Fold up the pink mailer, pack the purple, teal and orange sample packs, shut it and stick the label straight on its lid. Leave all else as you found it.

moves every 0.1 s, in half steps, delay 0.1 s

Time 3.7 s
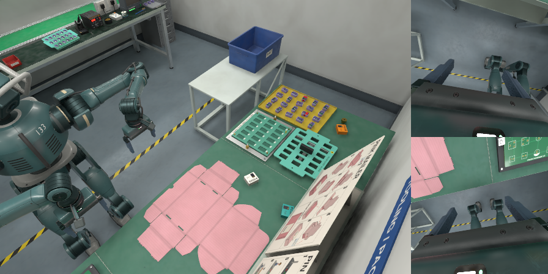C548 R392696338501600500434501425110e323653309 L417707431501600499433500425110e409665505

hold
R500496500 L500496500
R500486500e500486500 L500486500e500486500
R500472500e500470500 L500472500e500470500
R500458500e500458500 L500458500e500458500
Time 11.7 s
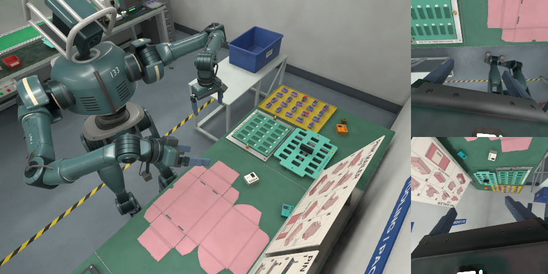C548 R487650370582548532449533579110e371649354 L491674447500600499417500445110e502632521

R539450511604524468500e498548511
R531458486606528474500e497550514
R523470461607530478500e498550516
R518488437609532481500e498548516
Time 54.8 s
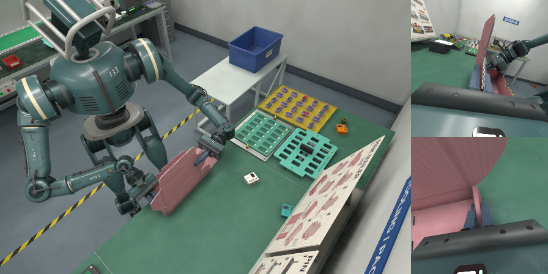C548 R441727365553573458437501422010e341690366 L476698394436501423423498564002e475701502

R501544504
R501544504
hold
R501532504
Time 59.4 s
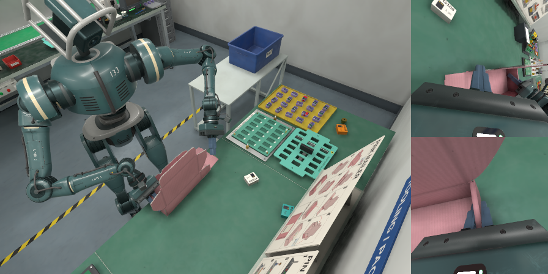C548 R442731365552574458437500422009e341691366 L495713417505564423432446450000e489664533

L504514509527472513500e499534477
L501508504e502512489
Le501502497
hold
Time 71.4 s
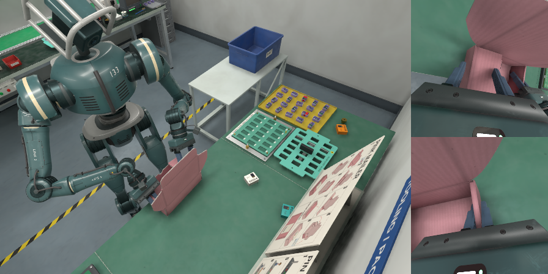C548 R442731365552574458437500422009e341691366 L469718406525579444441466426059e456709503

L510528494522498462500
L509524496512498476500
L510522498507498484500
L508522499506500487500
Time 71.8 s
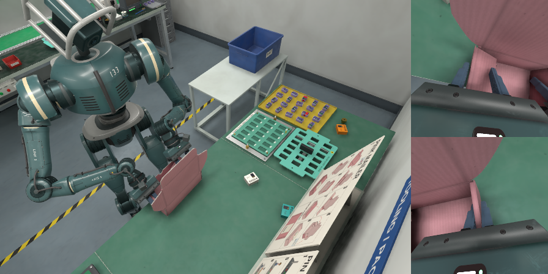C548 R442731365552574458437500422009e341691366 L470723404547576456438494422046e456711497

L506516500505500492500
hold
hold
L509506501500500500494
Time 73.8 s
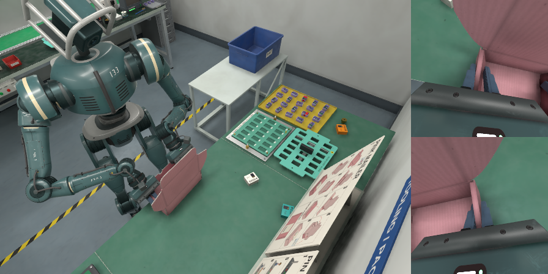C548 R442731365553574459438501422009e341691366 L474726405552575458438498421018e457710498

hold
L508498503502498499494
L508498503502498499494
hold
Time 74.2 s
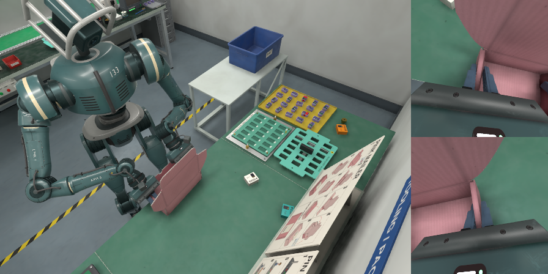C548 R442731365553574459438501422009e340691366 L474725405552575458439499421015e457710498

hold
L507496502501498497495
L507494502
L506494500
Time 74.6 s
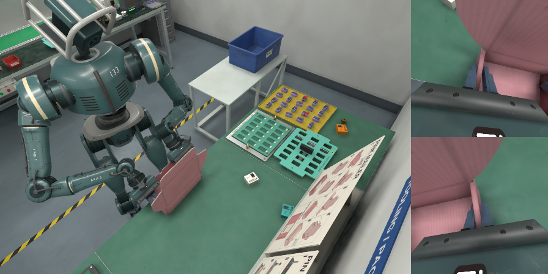C548 R442731365553574459438501422009e340691366 L474725406552575459439499421012e457710498

L506492500501498497496
L506494500501498497496
hold
L504496500500500500497
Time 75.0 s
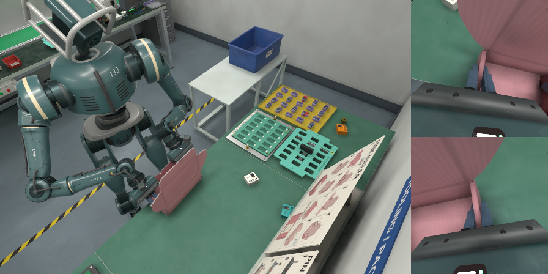C548 R442731365553574459438501422009e340691366 L474724406553575460439500421010e457710497

hold
hold
L504510499
L504526499e504498509
L504536499
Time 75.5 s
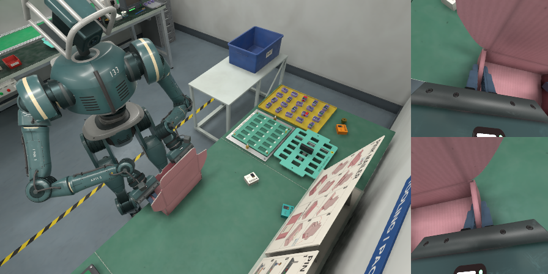C548 R442731365553574459438501422009e340691366 L475726406553575459439500421009e457710497

L502542499
L502550499
L500552500503498503506
L500548500
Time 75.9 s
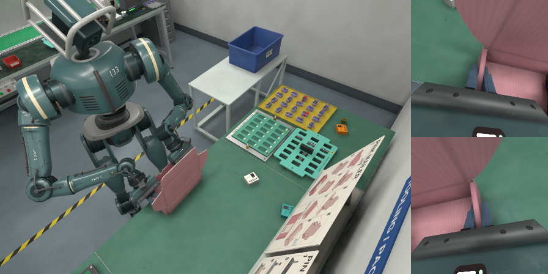C548 R442731365552574458438500422009e341691366 L475729406554573458438500421010e457710500

R498522501 L502542499
hold
hold
L503528497
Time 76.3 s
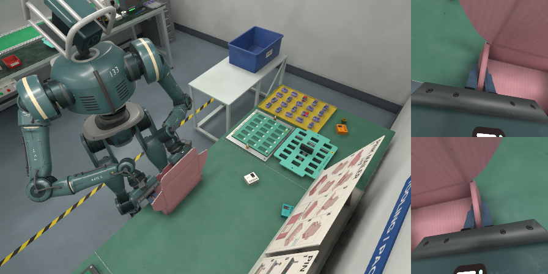C548 R442731365552574458438500422009e341691366 L475732406552575459439500421009e457710500

hold
hold
hold
R498516501500500500495 L503516497500498500490
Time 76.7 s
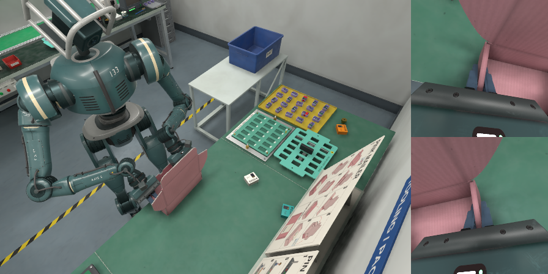C548 R442731365552574458438500422009e341691366 L475732406553575460439500421009e456710500

R500510500500502500495 L505508496
R510508492500502500495 L514504486497500499500
R519508482 L527504476
R527508476500502500500 L535504469497500499500
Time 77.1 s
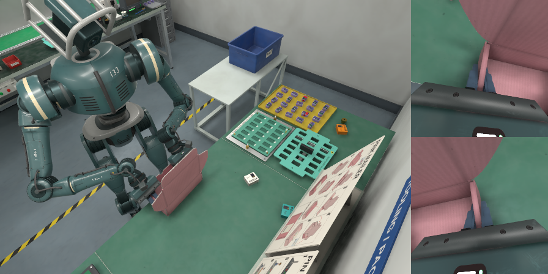C548 R443731364552574458437500422009e341691366 L476732405552575459438500421009e457710500

R527508476500502500500 L535504469499500498500
R527508476500502500500 L534504472499500498500
R527508476500502500500 L536504471499500498500
R527508476500502500500 L534504472
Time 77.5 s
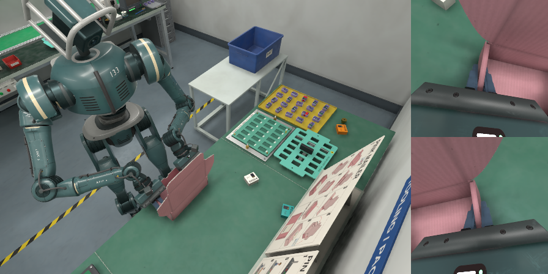C548 R448731359551574457436500423009e346690366 L482732399551575458437500423009e460710495

R526508479500502500521 L533504474497500499521e518494480
R516508487 L523504482
hold
L505508496
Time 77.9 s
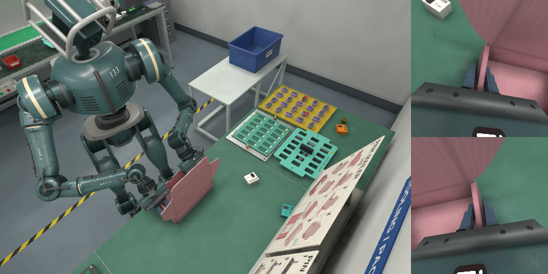C548 R452731356550575456435500424026e350690366 L487731395551575457436500423023e463709492

hold
hold
R504510499 L503508497500500500500
R504516499 L503516497
R503524497 L503522497
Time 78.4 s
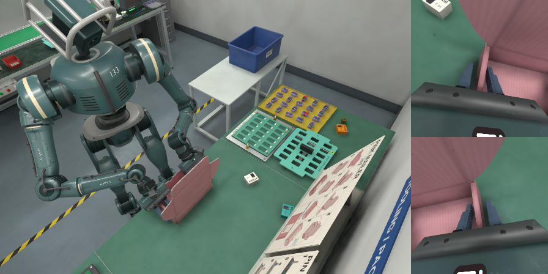C548 R452731356550574456435500424030e350690366 L487732395551575458436500423030e463709491

R501524497 L504522499
hold
hold
hold
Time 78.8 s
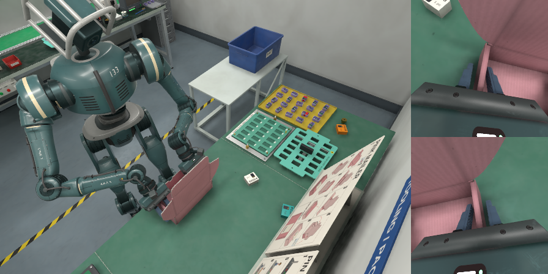C548 R452732356550575457435500424030e351690366 L487732395550575458436500423030e463709491

R500496496 L503494501
R496472495500500500500e494486485 L498468505500500500500
R489448504502498499500e492478479 L487444511500500500500
R478436519503498503500 L476434520503500503500
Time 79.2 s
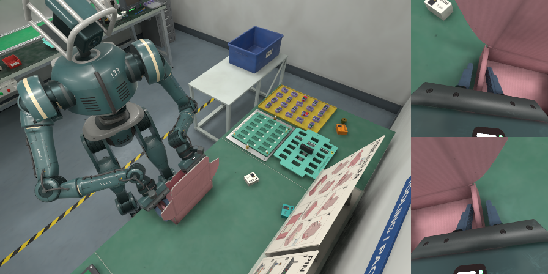C548 R452728355549576458435500424030e350689365 L486728396550576459436500423030e464709491

R473436525504500505500 L471434524505500507500
R476440522507500506500 L475436525508500510500
R478452515511500511500 L483446522511500511500
R478458511512500515500 L488458520512500515500
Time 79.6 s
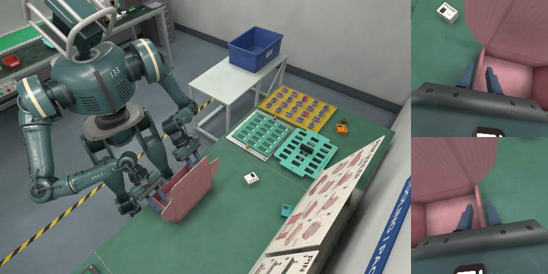C548 R446714360546580462436500423030e349684361 L480713402545582463436500423030e465709485

R479464506513502516500 L489464517513502516500e534482467
R481464507513500516500 L488462513512504515500e591446475
R477464507513500516500 L492462518514506514500e653392492
R450470498511502513500 L504468533516520513500e654370526
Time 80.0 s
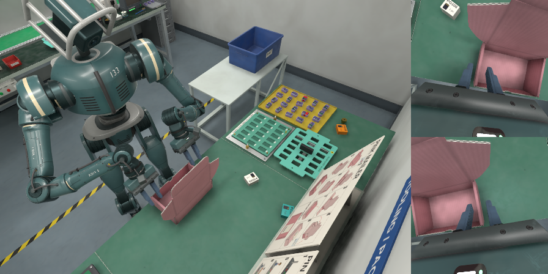C548 R442707361537587469436500423030e351680359 L478706404536588468434499424030e473704480

R415476486510506509500 L515468544515540511500e619374557
R396482480507508506500 L512466542513554510500e582388573
R389484479504508505500 L511466541511556511500e554406571
R391488478504508505500 L508480527507536508500e524448546
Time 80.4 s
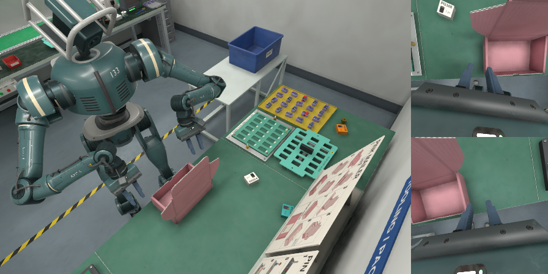C548 R421701358530591473432500427030e336677355 L480698414518593469413501451030e501674493

R391486478504510505500 L504492509
R391486478504510505500
R391486478504508505500e387458512 L500500500500500500500
R391486478504508505500 L500502500
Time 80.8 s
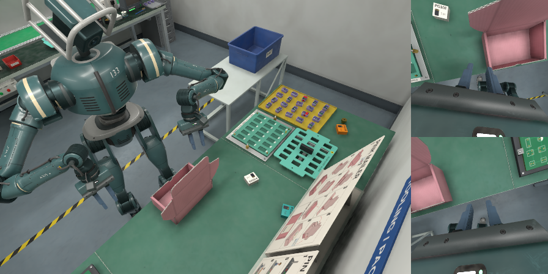C548 R401699354526593473428500430030e319673356 L481697415515594469410500457030e502672496

R396486480504508505500
R431492488
R473498496
hold
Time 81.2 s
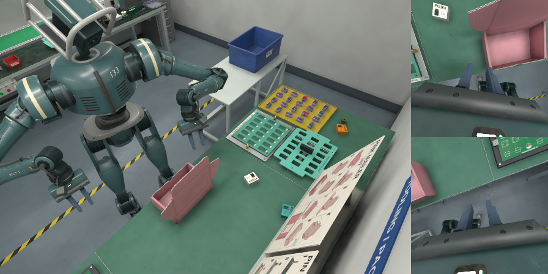C548 R383696350523594474425500433030e298663360 L481697415515594469410500457030e502672496

hold
hold
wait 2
L499500503
hold
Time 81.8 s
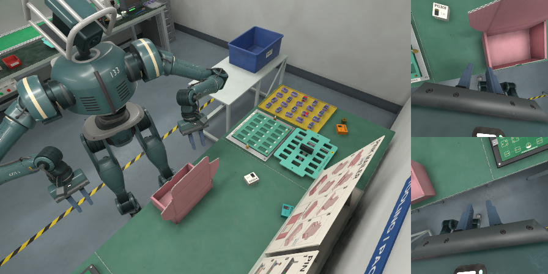C548 R384696350523594474425500433030e298663360 L481697415515594469410500457030e502672496

hold
hold
B499501499
B498503496
L500500500 B496507491
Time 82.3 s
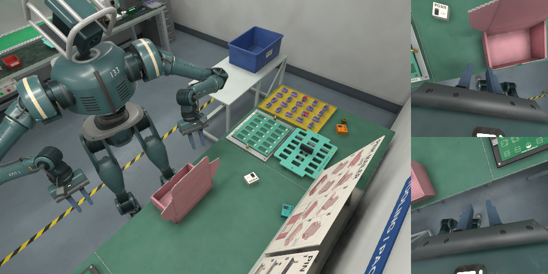C548 R383696350523594474425500434030e298663360 L481697415515594469410500457030e502672496

B493511485
B490515479
B488518473
B486521469
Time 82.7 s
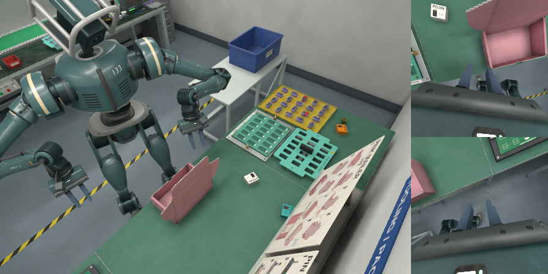C548 R380696356521594473422500437030e296663368 L481697415513594469408500461030e505672495

B484525464
B483528460
B481531456
B480534453
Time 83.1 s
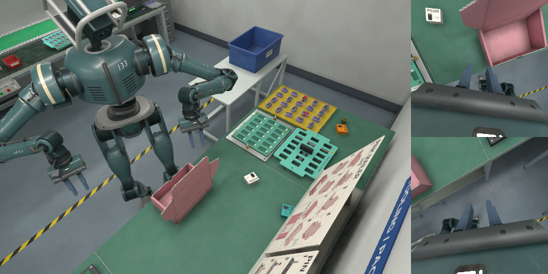C548 R374696368518594471416500446030e291663388 L480697416510594467404500472030e513672493

B478536449
B477538447
B476540444
B476540443
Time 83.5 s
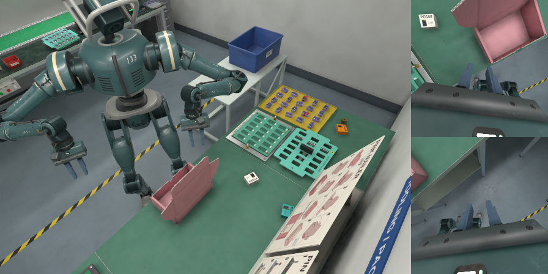C548 R367696385514594468409500459030e289663417 L480697417505594466401500486030e523672489

B476541442
B475541442
B475541442
B475541442
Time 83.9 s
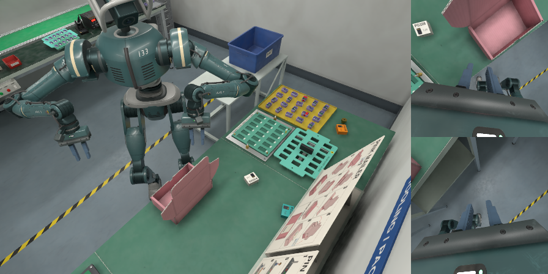C548 R363696406508594467403500475030e291663450 L480697419499594466400500503030e534672482

B476540444
B477539446
B478538447
B479535450
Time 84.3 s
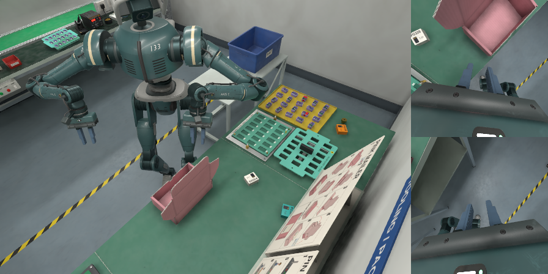C548 R363696427503594466400500492030e299663483 L480697420493594467402500520030e544672473

B480533453
B481531457
B483528461
B485524465
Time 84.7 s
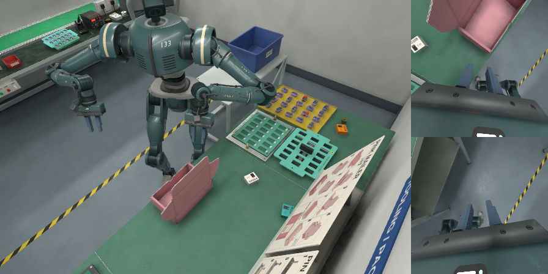C548 R365696443498594466400500505030e310663508 L480697421489594468405500532030e551672465

B487521470
B489517475
B491514480
B493510486
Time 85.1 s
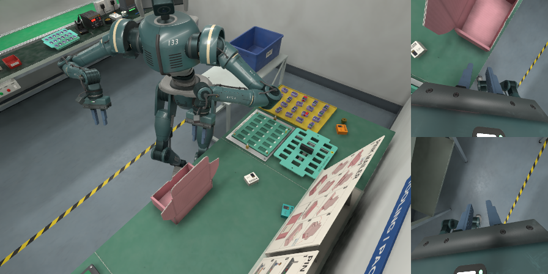C548 R368696453495594466401500513030e319663524 L480697422486594469409500540030e555672459

B496506492
hold
hold
hold
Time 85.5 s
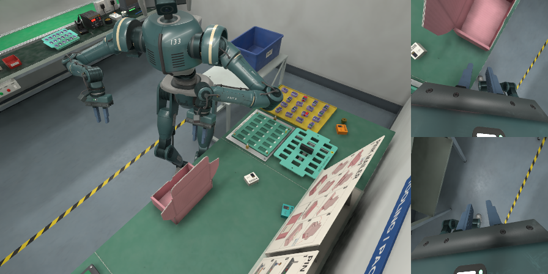C548 R369696456494594466401500516030e322663529 L480697422486594469409500542030e556672457

hold
L507502495500498500540
L537510475500490500540
L574520454497480499540
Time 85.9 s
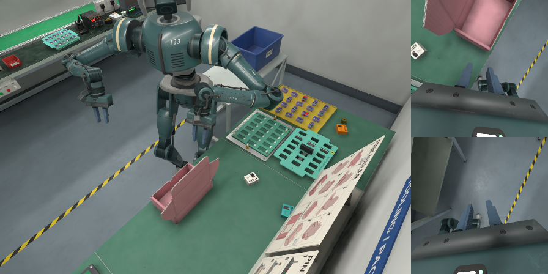C548 R368696456494594466401500516030e322663528 L481697421486594469409500541037e557671457

L593524442497474499533
L596524439496474500500
L592524439495472498500
L594524438497470497500
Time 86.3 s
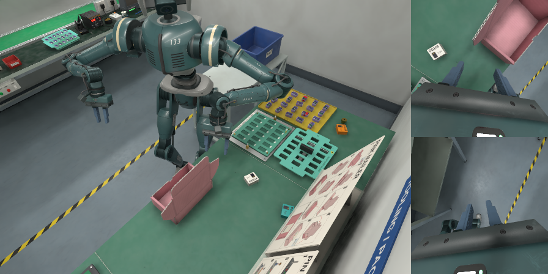C548 R369696456494594466401500515030e322663529 L501702409492593465403501524073e567663466

L594524438497470497500
L595524440495470498500
L594524438495466498500
L591524437495464498500
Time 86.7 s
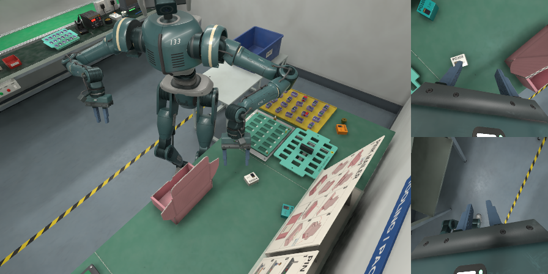C548 R369696456494594466401500516030e322663529 L520707397502592462400503502074e572657470

L591524435495462498500
L591524435495460498500
L591524435495456498500
L586524434494452496500
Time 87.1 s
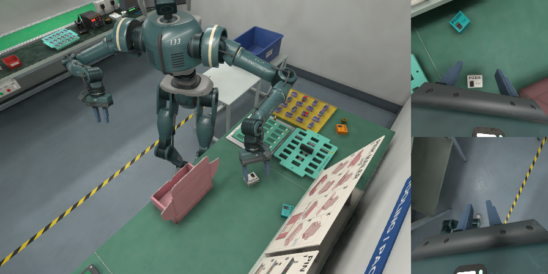C548 R369696456494594466401500516030e322663529 L540712383514591461404504474074e571659470

L578520435494448496500
L570518436493444494500
L553514443492442495500
L537510451492442495500
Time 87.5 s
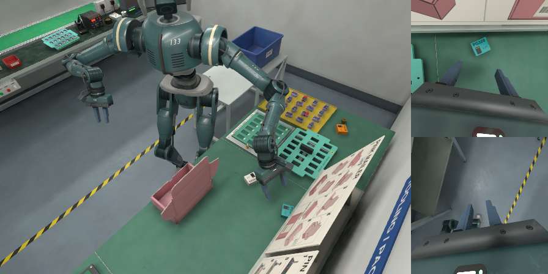C548 R369696456494594466401500516030e322663529 L557716370530589467421504439074e563668462

L519504460492442497500
L503500469492442497500
L482494477492442495500
L473492485492446495500
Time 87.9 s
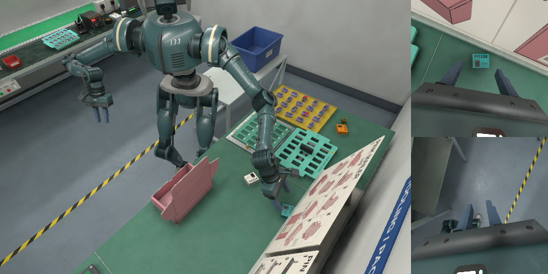C548 R369696456494594466401500516030e322663529 L560718363544587478453502412074e550672450

L477492492494466496500
L490496497499486498500
L498500501500498500500
L500500500
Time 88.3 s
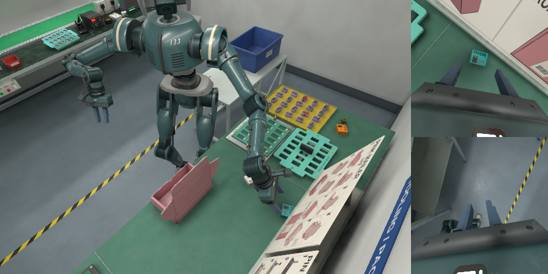C548 R369696456494594466401500516030e322663528 L557717361550586486473500404074e540671444

hold
hold
hold
L516526498500506500497
L531552497500512500500
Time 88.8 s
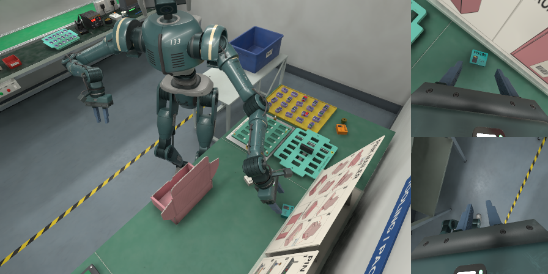C548 R369696456494594466401500516030e322663529 L557717361550586486472500404074e540672444

L538564494
L532556490500504500500
L524544489
L519536493
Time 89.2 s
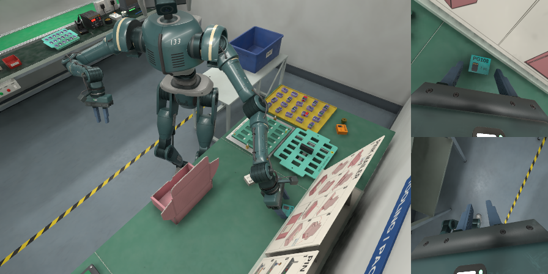C548 R369696456494594466401500516030e322663529 L564728360549586483467500406071e539673444

L511520496
hold
hold
L500500500500500500497
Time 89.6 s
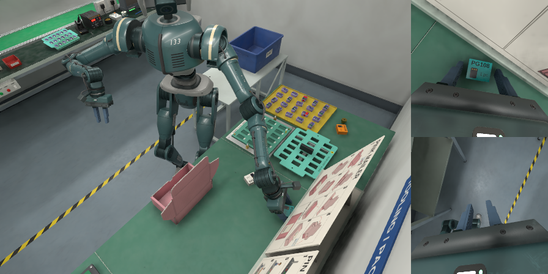C548 R369696456494594466401500516030e322663529 L566733359549586483467500406071e536673442

hold
L500500500500500500497
hold
L501500502500500500497
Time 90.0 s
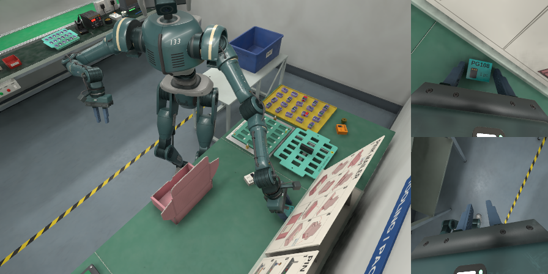C548 R369696456494594466401500516030e322663529 L566733359549586483467500406065e536673442

hold
L500500500500500500497
hold
L499500498500500500497
